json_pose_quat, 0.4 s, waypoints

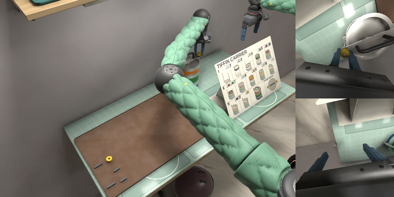R 732 -520 240, 0 0 -100, 1 100 0, 110. L 855 -240 190, 0 0 -100, 67 74 0, 25. Base. Camera 65 690 946, 61 -42 -67, -62 -78 -8
{"right": {"position": [0.732, -0.520, 0.240], "rotation": [0.002, -0.004, -1.000, 0.000], "gripper": 0.110}, "left": {"position": [0.855, -0.240, 0.190], "rotation": [0.000, 0.361, 0.932, -0.001], "gripper": 0.025}, "base": [0.000, 0.000, 0.000]}

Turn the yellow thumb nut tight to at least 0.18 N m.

{"right": {"position": [0.732, -0.519, 0.241]}, "left": {"rotation": [0.000, 0.433, 0.901, -0.001], "gripper": 0.000}}
